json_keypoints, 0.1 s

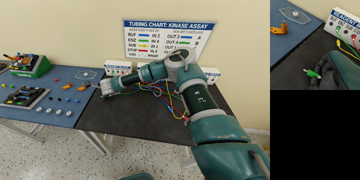R 593 94 8, -2 30 -95, 98 -17 -7, 2, tips 18 35 106, 18 58 107, 6 45 63, -10 43 56, -22 42 51. Base. Head -12 46. Camera 134 -18 530, 68 -14 -72, -20 -98 0
{"arm": {"points": [595.3, 57.4, 122.3, 582.6, 95.4, 8.7, 604.2, 91.7, 7.2], "thumb": [17.9, 34.7, 105.8], "index": [18.4, 58.1, 107.0], "middle": [6.1, 45.3, 62.5], "ring": [-9.8, 43.3, 55.7], "little": [-22.5, 41.5, 50.7]}, "base": [0.0, 0.0, 0.000], "head": [-0.202, 0.804]}

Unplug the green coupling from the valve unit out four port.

{"arm": {"points": [587.6, 43.4, 123.5, 575.9, 81.2, 9.8, 595.5, 77.9, 8.4], "thumb": [19.0, 42.6, 101.6], "index": [19.4, 51.0, 103.6], "middle": [6.2, 45.3, 62.2], "ring": [-10.1, 43.0, 55.2], "little": [-22.2, 41.5, 50.8]}, "base": [6.4, 12.3, 0.000]}
